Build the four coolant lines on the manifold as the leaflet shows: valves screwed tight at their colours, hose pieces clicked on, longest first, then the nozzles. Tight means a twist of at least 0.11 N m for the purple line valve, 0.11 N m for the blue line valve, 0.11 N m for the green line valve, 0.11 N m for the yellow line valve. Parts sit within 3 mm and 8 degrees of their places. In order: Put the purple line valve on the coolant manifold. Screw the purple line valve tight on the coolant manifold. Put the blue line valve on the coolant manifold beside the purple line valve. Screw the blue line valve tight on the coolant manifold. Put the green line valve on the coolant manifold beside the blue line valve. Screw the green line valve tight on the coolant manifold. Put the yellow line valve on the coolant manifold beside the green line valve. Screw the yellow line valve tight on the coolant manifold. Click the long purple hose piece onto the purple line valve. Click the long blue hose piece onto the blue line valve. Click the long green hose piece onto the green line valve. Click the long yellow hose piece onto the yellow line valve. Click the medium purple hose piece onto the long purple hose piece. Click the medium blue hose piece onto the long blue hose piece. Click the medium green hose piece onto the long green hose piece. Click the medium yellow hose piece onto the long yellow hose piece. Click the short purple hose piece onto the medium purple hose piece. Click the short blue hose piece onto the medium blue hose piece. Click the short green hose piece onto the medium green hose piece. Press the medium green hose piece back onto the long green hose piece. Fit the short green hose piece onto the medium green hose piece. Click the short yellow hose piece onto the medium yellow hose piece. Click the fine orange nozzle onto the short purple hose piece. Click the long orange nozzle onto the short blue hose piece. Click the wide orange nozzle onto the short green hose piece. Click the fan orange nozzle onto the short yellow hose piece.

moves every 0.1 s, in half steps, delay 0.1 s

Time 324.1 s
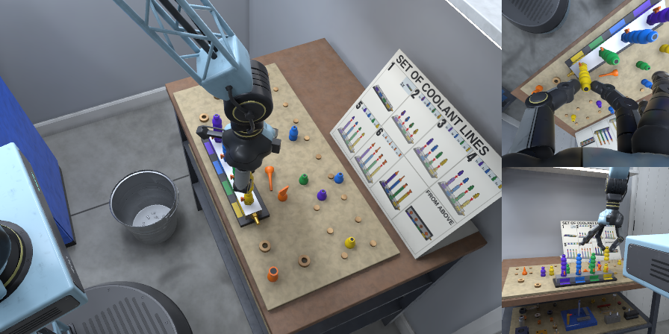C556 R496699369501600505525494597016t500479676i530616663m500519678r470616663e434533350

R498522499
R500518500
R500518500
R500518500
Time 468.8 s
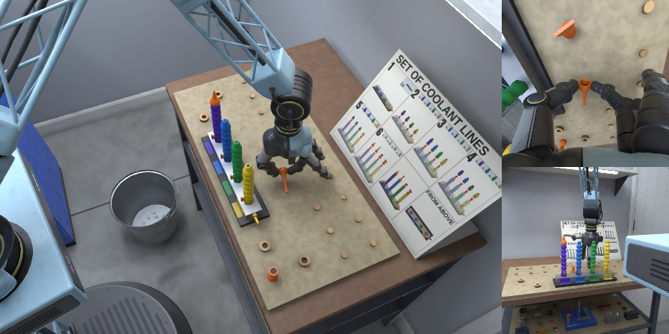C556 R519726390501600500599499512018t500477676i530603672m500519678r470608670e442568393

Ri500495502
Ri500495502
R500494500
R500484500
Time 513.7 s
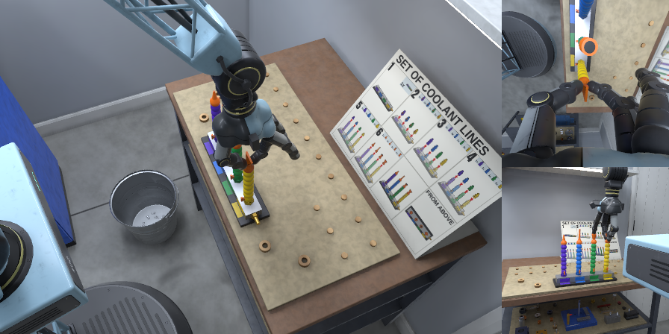C556 R496684371508600503591491541004t500484674i530595676m500512677r470595676e424525337

R500492500
R500484500t500500499m500500499
R498474499t500500499m500500499
R500454493t500497500m500503500
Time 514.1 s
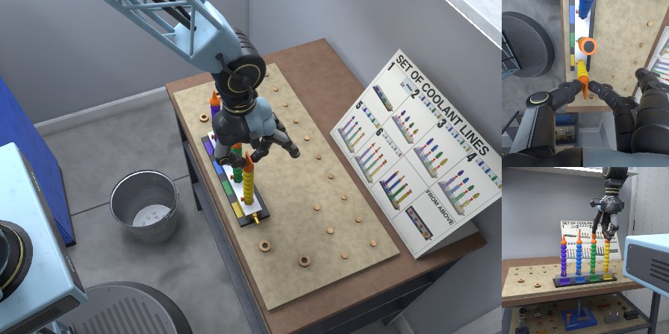C556 R496682371508600503591491541008t500483675i530595676m500514678r470595676e423524336

R500436483t500492501i500511494m500509501r500511494
R505424459500498503500t500488501i500519489m500512500r500517491
R511424438t500486501i500520488m500513500r500519489
R515440426499500504500t500490501i500517488r500516489
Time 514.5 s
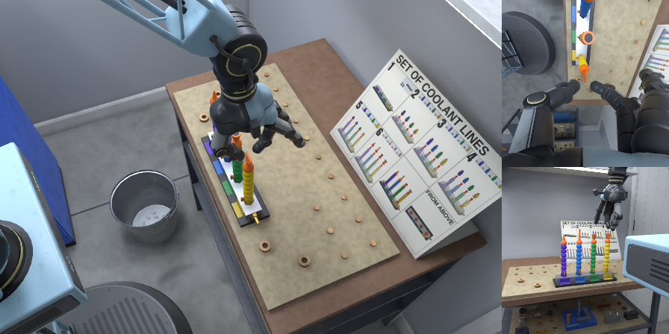C556 R497669366508600504591491541021t500477675i530605671m500521678r470605672e415520328

R514458423t500495501i500511491
R513478432498500503500t500498500i500507494r500507494
R509494444i500504497r500506495
R506508465i500503498
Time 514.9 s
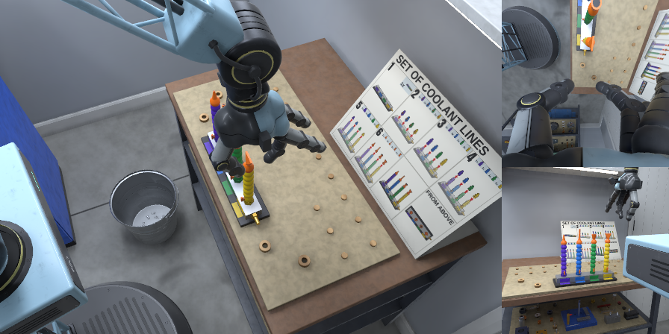C556 R499659350506600504591493541038t500468676i530622659m500530678r470620661e409518319

R503514482
R502510494
hold
hold
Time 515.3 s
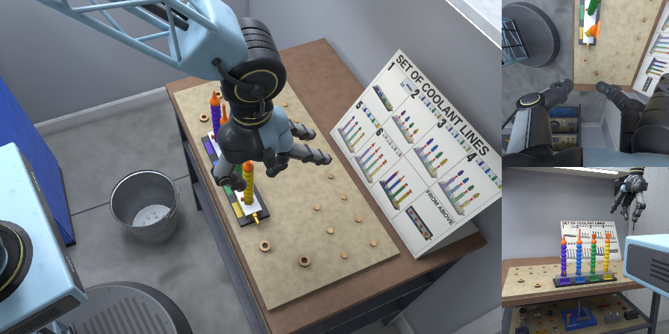C556 R500661345506600503591494541039t500467676i530625657m500530678r470624657e410518319

hold
hold
hold
hold
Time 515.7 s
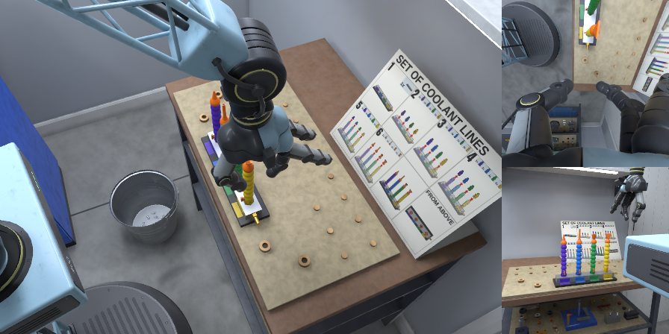C556 R500661345506600503591494541039t500467676i530625657m500530678r470624657e410518319

hold
hold
hold
hold
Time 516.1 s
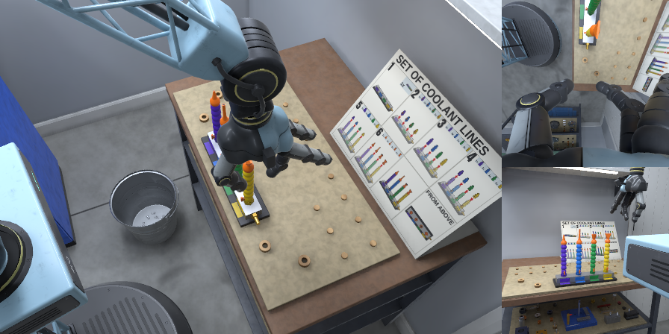C556 R500661345506600503591494541039t500467676i530625657m500530678r470624657e410518319

done
